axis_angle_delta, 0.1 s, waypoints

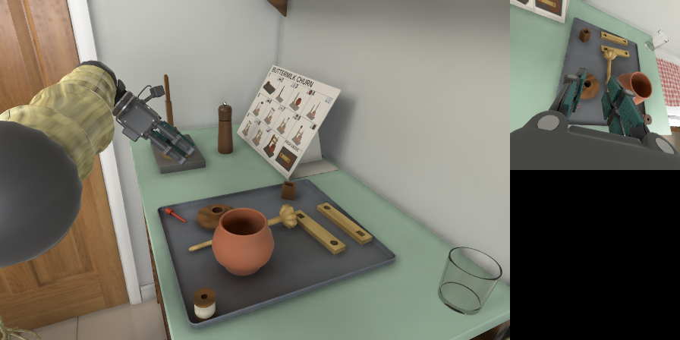R 615 -366 204, 58 -45 -68, -49 -86 16, 37. Base. Camera 235 -982 521, 63 62 -46, 71 -70 3

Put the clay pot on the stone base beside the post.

position: -1.3 -9.9 0.0; rotation: 0.61 -0.57 0.55 1.9
base: 0.0 0.0 0.0
